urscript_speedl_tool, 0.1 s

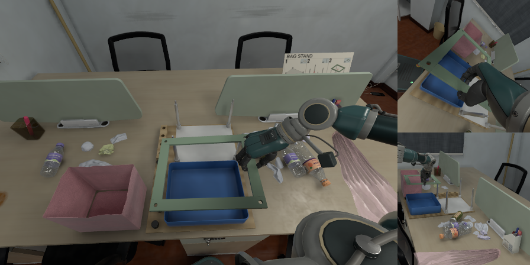R 162 454 260, 0 100 1, -100 0 -4, 23, tips 15 30 123, 22 68 125, 4 68 126, -10 43 56, -22 42 51. Base. Head -24 49. Camera 1469, 0 76 66, 100 0 0

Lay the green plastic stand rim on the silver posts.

speedl(in_tool([0.000, 0.000, 0.000, 0.00, 0.00, 0.00]), a=5)
rq_move(233)
set_thumb([0.000, 0.000, 0.000])
set_index([0.000, 0.000, 0.000])
set_middle([0.000, 0.000, 0.000])
set_ring([0.000, 0.000, 0.000])
set_little([0.000, 0.000, 0.000])
set_base([0.000, 0.000, 0.00])
set_head([0.00, 0.00])
